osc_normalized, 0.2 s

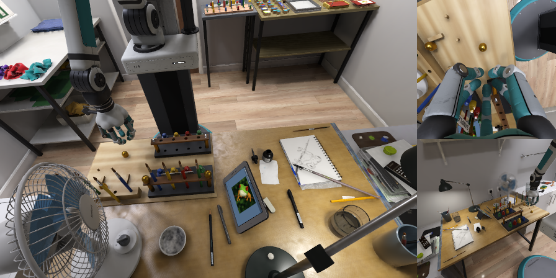R 455 -91 133, 0 1 -100, -31 95 1, 24, tips 0 -22 146, 18 -6 145, 11 15 145, -11 15 145, -18 -6 145. Base. Camera 964 244 668, -65 -2 -76, 6 100 -7

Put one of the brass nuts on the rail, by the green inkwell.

[-0.002, -0.088, -0.039, -0.011, 0.000, 0.211, 0.61, 0.000, 0.000, 0.000, 0.000, 0.000, 0.000, 0.000, 0.000, 0.000, 0.000, 0.000, 0.000, 0.000, 0.000, 0.000, 0.000, 0.000, 0.000]
